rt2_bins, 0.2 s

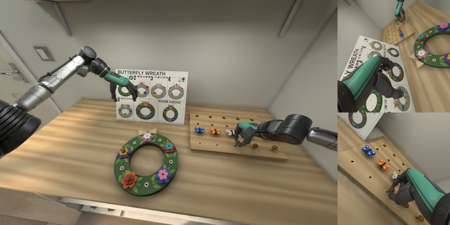R 472 -288 62, 0 1 -100, 99 10 1, 5, tips 15 32 124, 16 60 125, 6 44 65, -9 41 58, -21 40 52. L 620 251 178, 0 0 -100, -14 99 0, 78, tips 15 0 124, 21 -93 125, 4 -93 125, -12 -93 122, -27 -91 108. Base. Head 3 32. Camera 148 4 481, 78 4 -63, 5 -100 -1

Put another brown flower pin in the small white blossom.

0 128 134 145 128 128 128 255 128 128 128 128 128 128 128 129 126 127 129 127 128 128 128 128 128 128 128 128 128 48 128 128 128 128 128 128 128 128 128 128 128 128 128 128 128 128 128 128 128 128
